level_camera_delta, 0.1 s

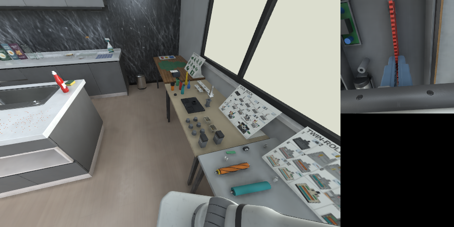R 445 696 -112, -1 100 3, -98 0 -22, 3. Base. Camera 735, 0 66 75, 100 0 0

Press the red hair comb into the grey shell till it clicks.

R500502502499500499497 B500500500
